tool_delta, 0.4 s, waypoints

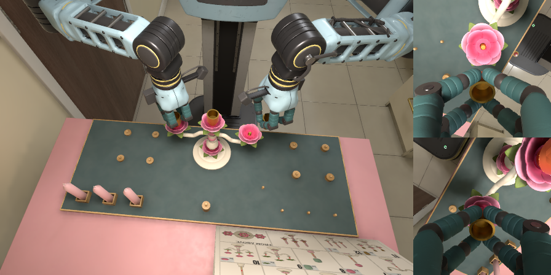R -82 509 341, 0 100 0, 50 0 -86, 0, tips 19 -7 130, 19 9 130, -19 8 130, -19 -9 130. L 145 497 326, 0 100 -1, -34 1 94, 0, tips 19 8 130, 19 -8 130, -19 -7 130, -19 7 130. Base. Camera 696, -1 87 48, 100 1 0

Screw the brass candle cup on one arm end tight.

R500500499500500500499t500502499i500493497m500494497r500505498 L500503499499500500500t499499499i500503499m500503498r500497498 B500500500
